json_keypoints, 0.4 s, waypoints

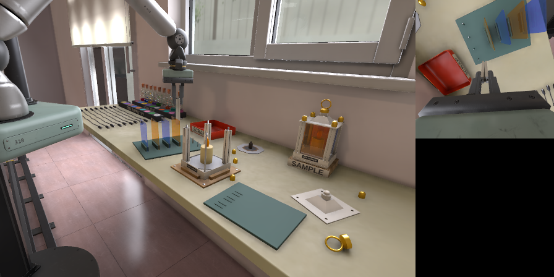R 377 418 894, 0 1 -100, -86 -50 0, 14. Base. Camera 715 -400 1052, -23 91 -33, 96 26 5
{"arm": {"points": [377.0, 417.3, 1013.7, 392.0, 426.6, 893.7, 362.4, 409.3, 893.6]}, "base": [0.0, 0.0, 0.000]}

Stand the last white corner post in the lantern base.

{"arm": {"points": [407.8, 373.9, 1065.5, 415.7, 379.4, 945.5, 399.0, 367.9, 945.5]}, "base": [-0.1, 0.1, 0.000]}
